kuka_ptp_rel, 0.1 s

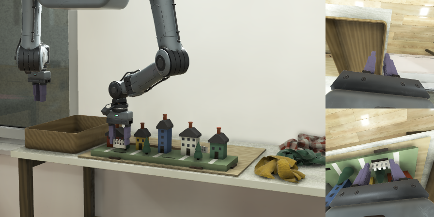R joints -5 17 -55 91 -21 -73 78, 201 -34 77, 0 0 -100, 1 100 0, 54. L joints -12 -5 28 110 15 -97 -50, 302 418 210, 0 0 -100, 12 99 0, 25. Torso joints 703. Base. Camera -1636 -990 517, 91 38 -15, 39 -92 1

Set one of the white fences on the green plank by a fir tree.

R: PTP_REL {A1 0.19, A2 -0.12, A3 -0.32, A4 -0.40, A5 0.32, A6 0.11, A7 0.03}
R: GRIP(44.9)
